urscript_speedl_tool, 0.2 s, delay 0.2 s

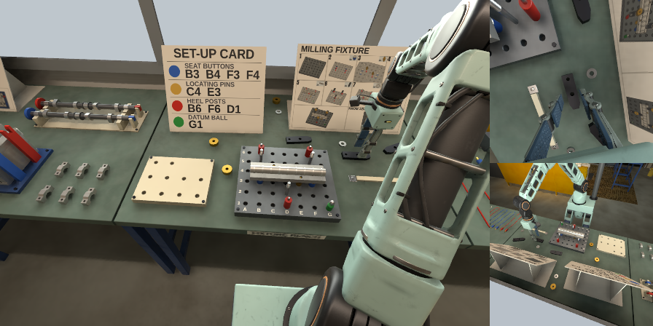R 393 572 536, 0 100 0, 6 0 100, 40. Base. Camera 625, 0 77 63, 100 0 0

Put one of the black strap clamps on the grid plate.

speedl(in_tool([0.000, 0.000, 0.000, 0.00, 0.00, 0.00]), a=5)
rq_move(180)
set_base([0.000, 0.000, 0.00])
